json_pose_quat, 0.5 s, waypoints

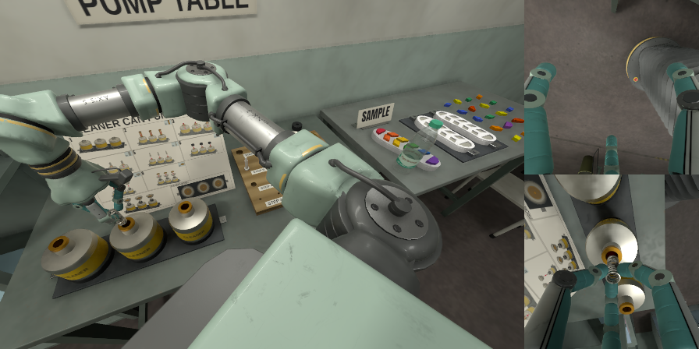R 502 -15 170, 0 0 -100, -27 96 0, 14, tips 0 -13 147, 14 9 146, -13 7 147. L 301 384 188, 0 0 -100, 33 -95 0, 142, tips 0 82 147, 71 -41 147, -71 -41 147. Base. Head -50 48. Camera 77 -58 567, 43 -52 -74, -77 -64 0
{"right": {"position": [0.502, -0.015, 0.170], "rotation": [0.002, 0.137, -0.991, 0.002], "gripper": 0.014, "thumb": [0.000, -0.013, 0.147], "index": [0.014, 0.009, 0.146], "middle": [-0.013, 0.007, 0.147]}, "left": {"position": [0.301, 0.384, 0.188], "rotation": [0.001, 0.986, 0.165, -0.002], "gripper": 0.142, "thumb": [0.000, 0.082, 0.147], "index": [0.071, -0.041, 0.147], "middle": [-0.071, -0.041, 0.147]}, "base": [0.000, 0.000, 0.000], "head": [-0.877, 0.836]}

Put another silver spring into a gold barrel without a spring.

{"right": {"position": [0.502, -0.016, 0.168], "rotation": [0.001, 0.137, -0.991, 0.002], "gripper": 0.000, "thumb": [0.000, -0.006, 0.143], "index": [0.004, 0.002, 0.141], "middle": [-0.003, 0.001, 0.141]}}
